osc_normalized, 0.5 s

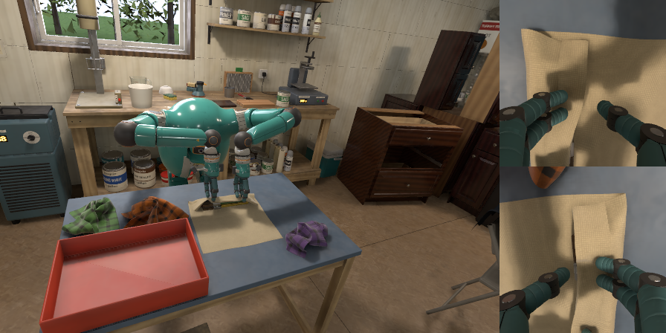R 509 -63 54, 21 -1 -98, -98 4 -21, 30, tips 0 -24 145, 12 23 146, -12 23 146. L 540 57 53, 21 0 -98, 98 -5 21, 34, tips 0 26 146, 12 -25 146, -12 -25 146. Base. Camera 1400 -364 689, -79 40 -46, 40 91 11

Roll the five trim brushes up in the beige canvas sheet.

[0.002, -0.004, -0.019, 0.000, 0.000, 0.000, 0.46, 0.000, 0.000, 0.000, 0.000, 0.000, 0.000, 0.000, 0.000, 0.000, 0.000, 0.000, -0.017, 0.000, 0.000, 0.000, 0.47, 0.000, 0.000, 0.000, 0.000, 0.000, 0.000, 0.000, 0.000, 0.000, 0.000, 0.000, 0.000]
